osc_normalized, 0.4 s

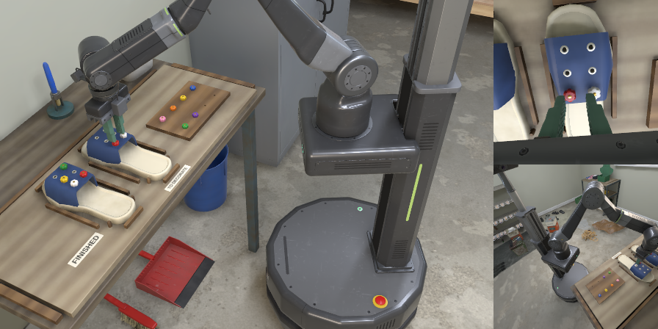R 654 107 117, 0 0 -100, -48 -88 0, 25. Base. Camera 305 1174 996, 1 -73 -69, -100 1 -4

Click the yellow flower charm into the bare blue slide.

[-0.238, -0.415, 0.138, 0.001, -0.003, -0.198, 0.41, 0.000, 0.000, 0.000]
